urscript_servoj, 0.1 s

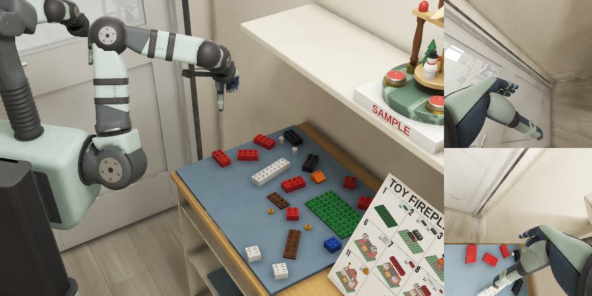R joints 156 -13 -68 116 -64 -19 -12, 421 -372 256, 0 0 -100, 100 0 0, 61, tips 13 -11 103, 13 89 104, 5 37 63, -8 34 56. L joints 155 10 53 93 57 -26 -8, 516 59 302, 0 0 -100, -100 0 0, 81, tips 13 10 103, 18 -89 104, 3 -89 105, -11 -90 102. Torso joints 716. Base. Camera -805 -761 1063, 75 25 -61, 28 -96 -5
servoj([2.7240, -0.2267, -1.1787, 2.0322, -1.1127, -0.3255, -0.2113]) # right
rq_move(63) # right
set_thumb([0.013, -0.011, 0.103]) # right
set_index([0.013, 0.089, 0.104]) # right
set_middle([0.005, 0.037, 0.063]) # right
set_ring([-0.008, 0.034, 0.056]) # right
servoj([2.7055, 0.1706, 0.9219, 1.6279, 0.9886, -0.4495, -0.1399]) # left
rq_move(0) # left
set_thumb([0.013, 0.010, 0.103]) # left
set_index([0.018, -0.089, 0.104]) # left
set_middle([0.003, -0.089, 0.105]) # left
set_ring([-0.011, -0.090, 0.102]) # left
set_torso([0.716])
set_base([0.000, 0.000, 0.0000])

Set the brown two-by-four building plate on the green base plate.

servoj([2.7278, -0.2281, -1.1775, 2.0279, -1.1128, -0.3310, -0.2061]) # right
set_thumb([0.013, -0.010, 0.103]) # right
set_index([0.014, 0.089, 0.104]) # right
set_ring([-0.009, 0.034, 0.055]) # right
servoj([2.7099, 0.1684, 0.9173, 1.6220, 0.9859, -0.4572, -0.1434]) # left
set_torso([0.709])
set_base([0.000, 0.000, 0.0004])
